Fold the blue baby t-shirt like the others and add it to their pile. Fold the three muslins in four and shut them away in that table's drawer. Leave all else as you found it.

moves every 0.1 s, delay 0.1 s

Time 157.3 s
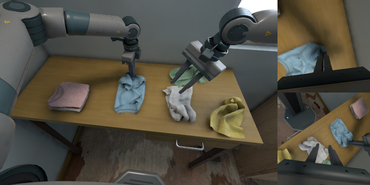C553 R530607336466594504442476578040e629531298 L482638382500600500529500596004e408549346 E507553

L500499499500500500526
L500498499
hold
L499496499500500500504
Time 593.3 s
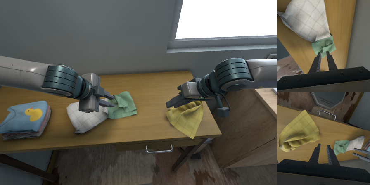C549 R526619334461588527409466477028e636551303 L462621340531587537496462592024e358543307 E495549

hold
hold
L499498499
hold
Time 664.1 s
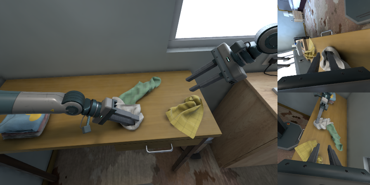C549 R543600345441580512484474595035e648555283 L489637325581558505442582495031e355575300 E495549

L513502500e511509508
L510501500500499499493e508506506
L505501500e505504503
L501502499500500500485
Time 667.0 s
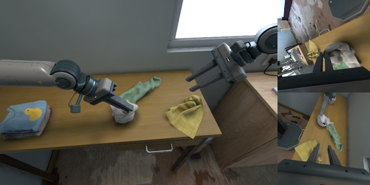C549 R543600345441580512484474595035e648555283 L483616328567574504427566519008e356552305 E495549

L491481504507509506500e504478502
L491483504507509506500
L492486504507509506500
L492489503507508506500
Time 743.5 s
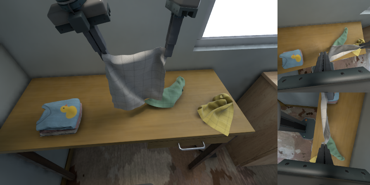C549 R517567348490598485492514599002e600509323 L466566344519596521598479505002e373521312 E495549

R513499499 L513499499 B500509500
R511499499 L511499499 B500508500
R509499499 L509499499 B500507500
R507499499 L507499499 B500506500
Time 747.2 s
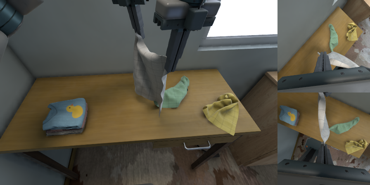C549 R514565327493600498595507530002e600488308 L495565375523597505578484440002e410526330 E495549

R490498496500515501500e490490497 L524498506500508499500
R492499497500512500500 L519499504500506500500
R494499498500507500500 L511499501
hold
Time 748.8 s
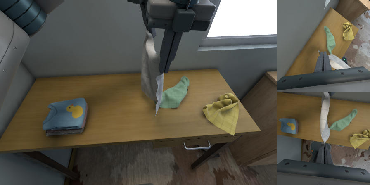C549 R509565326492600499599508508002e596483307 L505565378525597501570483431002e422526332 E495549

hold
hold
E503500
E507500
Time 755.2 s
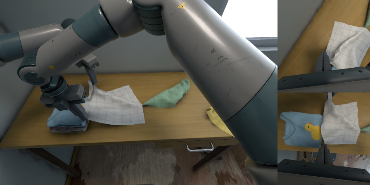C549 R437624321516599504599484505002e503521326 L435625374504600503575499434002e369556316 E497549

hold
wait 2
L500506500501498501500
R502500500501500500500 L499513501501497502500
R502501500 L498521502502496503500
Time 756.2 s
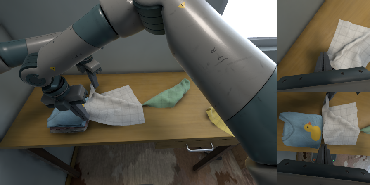C549 R438625322516599505599484505002e503521326 L434633375500600506579504439002e369560317 E497549

Re501507503 L499521496503494503516
R502500500 L499514499502496502500
L497506503501498501532
L496500507
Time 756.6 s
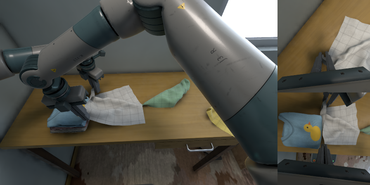C549 R438625322516598507599484504002e503522327 L434641375496599509583508445018e370562317 E497549

L495497509500500500504
L496492512
L498488514500499500500
L501482513500496499500
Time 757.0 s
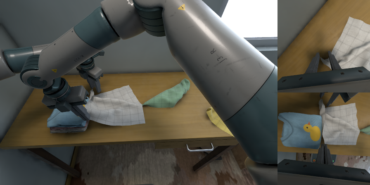C549 R438625322516598507599484504002e504522327 L432641378496599509583508445038e370562317 E497549

L504478510500493498495
L507471509499488497500
L509467510499484497493
L512469509498480497500
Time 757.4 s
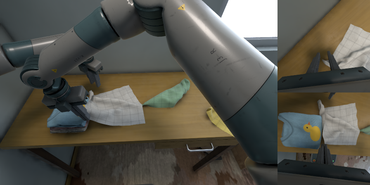C549 R438625322516598507599484504002e504522327 L433634382498600509587506451033e372559318 E497549

L515475507498477497500
L518484503499476497500
L518490501499476498496
L519493500500476498500
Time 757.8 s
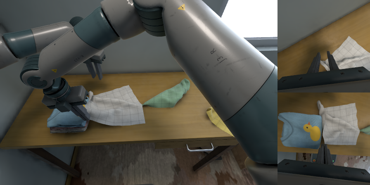C549 R438625322516598507599484504002e503522327 L437626385500600506597502475029e376556321 E497549

L521494500500476498500
L522495500500476499500
L523496500500476499496
L525497499500476499500
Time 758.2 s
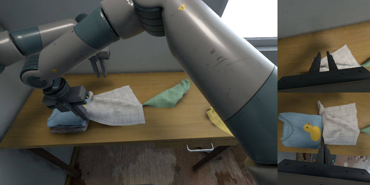C549 R438625322516598507599484504002e504522327 L443624385500600506600500504025e381556324 E497549

L525497499500476499500
L527498499499476498500
L528498499499476498496
L528498499500477498500
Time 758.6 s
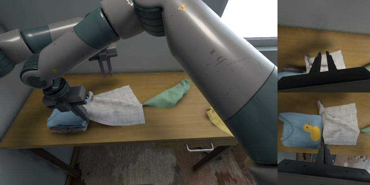C549 R438625322516598507599484504002e503522327 L452623385500600505595499532021e387556327 E497549

L527498499500479499500
L523498499500483499500
L519498499500487499500
L511499499500492500500
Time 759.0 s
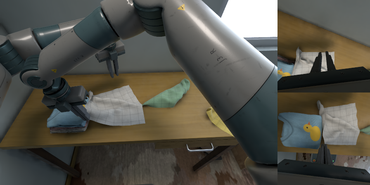C549 R438625322516598507599484504002e503522327 L461623385500600505584497555017e393556330 E497549

L506499499500496500500
hold
hold
hold
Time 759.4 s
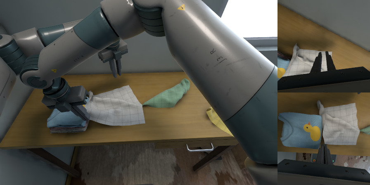C549 R438625322516598507599484504002e503522327 L463623385500600504579497561017e396556331 E497549

R501499499506500502500 L494505486499506500537
R502499499511499504500e501493498 L487513474498512500540
R502499498516498506500e501496499 L483524468497517500540
R502499497517498506500e502500501 L485530471496518500540e481513491
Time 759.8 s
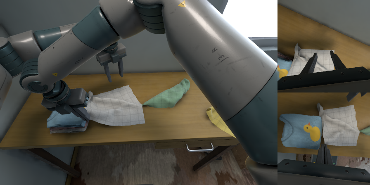C549 R438625322513598515599486504002e503520326 L460626380500600503584498554070e392557329 E497549

R501499498513499505500 L492524481497514500531e492499497
Le498483500
L500503497e503471503
Le506467503
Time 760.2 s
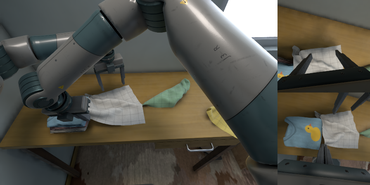C549 R438625322508596528599491503002e503520326 L458633375501600500591499541103e387558327 E497549

Le508465503
Le510463503
Le513460503
Le513466502
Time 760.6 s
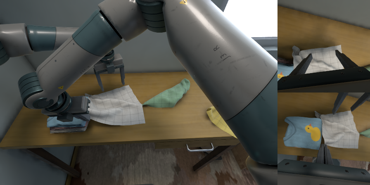C549 R438625322508596528599491503002e503519326 L458633375501600500591499541103e389546328 E497549

R502499499503500501500e502505503 L500506499499500500505e514476503
R502499498507499503500e502508504 L500521499499501500500
R501499498510499504500e501509504 L501530499
L501526499
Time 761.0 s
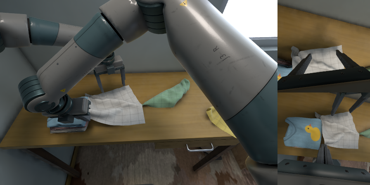C549 R438625322506594532600492503002e503520326 L457638375501600499591500540108e393537329 E497549

L501517499
L501511499
L502508499501501500500
L503504502500502500500
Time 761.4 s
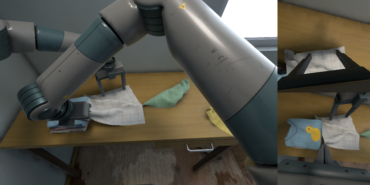C549 R438626321504593537600494503002e503522326 L457644375501600499592500540108e394541330 E497549

L504501504500504501500
L506500508500506500500
L508500510500508500500
L509500511500509500500
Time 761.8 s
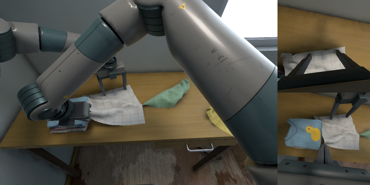C549 R438626321504593537600494503002e503522327 L459645377500600499594500535108e396543331 E497549

L510500511501510500500
L510500511501510500500
L510500512501509500500
L511500512500509500500
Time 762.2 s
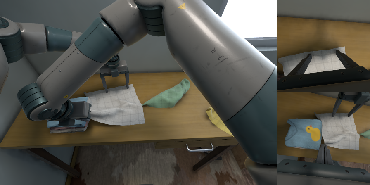C549 R438626321504593537600494503002e503522327 L461645381500600499597500525108e400544332 E497549

L511500512500509500500
L512500511500510500500
L511500510501510500500
L512500509501509500500
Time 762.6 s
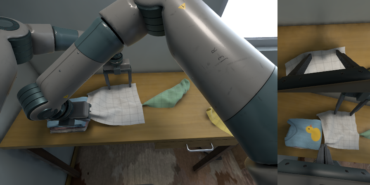C549 R438626321504593537600494503002e503522327 L465645385500600499599500514108e404546334 E497549

L510500509501508500500
L509500507500507500500
L507497505500505500500
L505491502
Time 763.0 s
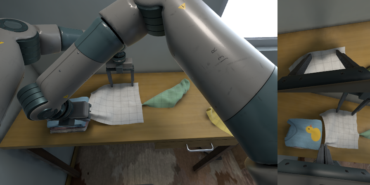C549 R438626321504593537600494503002e503522327 L468645388500600499600500505108e409548335 E497549

R501499499 L502483501500501500490
L501476499501501500492
L497473499500500500485
L493473498
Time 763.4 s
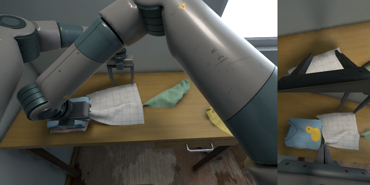C549 R438626321504593537600494503002e503522326 L469640388500600499600500503097e409546334 E497549

L487475497500499500483
L482476496
L476478496500499500483
L470480495
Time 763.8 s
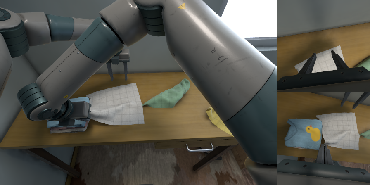C549 R438626321504593537600494503002e503522326 L464631388500600500600500504053e404540333 E497549

L468483495500499500491
L470487495
L476492496
hold
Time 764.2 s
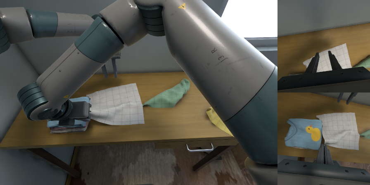C549 R438626321504593537600494503002e503522327 L453626387501600500600499505041e395537330 E497549

L495497498
hold
hold
L501499499
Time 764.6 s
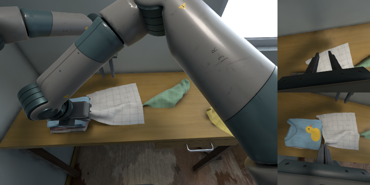C549 R438626321504593537600494503002e503522326 L451626386500600500600500505041e392536328 E497549

L500499498
L495500494500498500500
L488501488500496500496
L479503482500493500500
L473505477500491500500
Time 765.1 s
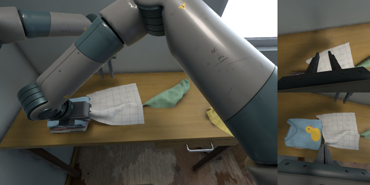C549 R438626321504593537600494503002e503522326 L449626385500600500600500506037e390536327 E497549

L471508475500489500500
L472511476500489500497
L474514478499489500500
L475516479499489500500
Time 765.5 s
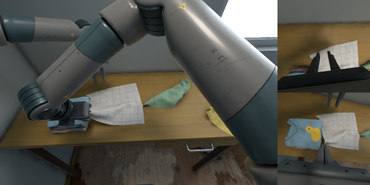C549 R438626321504593537600494503002e503522327 L439629378501600500598499518034e379536322 E497549

L477519482499489500500
L479523484500490500500
L482524487500491501500
L486522490500493501500e493509496
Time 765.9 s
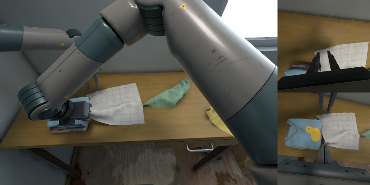C549 R438626322504593537600494503002e503522327 L431635372501600499595499530034e371539318 E497549

L493518494
L497514496500498500500
L500511498
L500509499
